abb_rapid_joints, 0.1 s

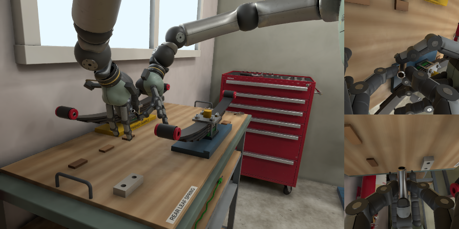R joints 85 29 -105 77 -37 27 -33, 621 -3 142, 0 69 -73, -100 0 0, 5, tips 0 -11 144, 23 89 140, 0 11 146, -23 87 141. L joints 97 29 -126 82 -16 31 -109, 620 19 157, 1 -70 -71, 1 -71 70, 7, tips 0 13 145, 23 -77 145, 0 -11 146, -23 -81 144. Torso joints 803. Base. Camera 226 620 343, 40 -88 -26, -91 -42 5
T_ROB_R: MoveAbsJ [85.1,28.8,-104.9,76.7,-36.9,26.9,-33.3], vmax, fine, tool0;
T_ROB_R: g_MoveTo 4.7;
T_ROB_R: Set_thumb [0.0,-11.0,144.3];
T_ROB_R: Set_index [23.0,88.8,140.1];
T_ROB_R: Set_middle [0.0,11.3,145.9];
T_ROB_R: Set_ring [-23.0,87.1,140.9];
T_ROB_L: MoveAbsJ [97.4,28.8,-126.2,82.3,-15.5,31.2,-108.8], vmax, fine, tool0;
T_ROB_L: g_MoveTo 6.8;
T_ROB_L: Set_thumb [0.0,13.0,144.6];
T_ROB_L: Set_index [23.0,-77.2,145.5];
T_ROB_L: Set_middle [0.0,-11.4,146.5];
T_ROB_L: Set_ring [-23.0,-80.8,144.3];
Set_torso [803.4];
Set_base [0.0,0.0,0.0];

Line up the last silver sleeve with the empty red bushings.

T_ROB_R: MoveAbsJ [85.1,28.9,-104.9,76.8,-36.9,26.9,-33.3], vmax, fine, tool0;
T_ROB_R: g_MoveTo 0.0;
T_ROB_R: Set_thumb [0.0,-1.7,140.6];
T_ROB_R: Set_index [23.0,87.3,141.1];
T_ROB_R: Set_middle [0.0,-3.0,139.9];
T_ROB_R: Set_ring [-23.0,83.6,142.9];
T_ROB_L: g_MoveTo 6.9;
T_ROB_L: Set_thumb [0.0,14.0,144.6];
T_ROB_L: Set_index [23.0,-77.1,145.5];
T_ROB_L: Set_middle [0.0,-11.5,145.5];
T_ROB_L: Set_ring [-23.0,-80.5,144.4];
